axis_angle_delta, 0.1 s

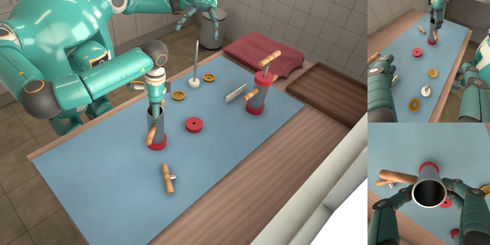R 471 -43 1019, -2 -1 -100, -64 77 0, 46, tips 0 -32 145, 12 31 146, -12 30 146. L 404 293 1148, 22 -78 -59, -96 -28 1, 126, tips 0 75 145, 12 -74 147, -12 -74 147. Base. Camera 893 -536 1683, -36 57 -73, 82 57 4

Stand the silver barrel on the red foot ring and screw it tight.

right position: -0.1 -0.1 -0.7; rotation: -0.01 -0.01 -1.00 28.0; gripper: 3.1; thumb: 0.0 3.5 -1.4; index: 0.0 -2.7 -0.8; middle: 0.0 -2.7 -0.8
left position: 0.0 0.0 0.1; rotation: 0.31 -0.93 -0.19 0.1
base: 0.0 0.0 0.0
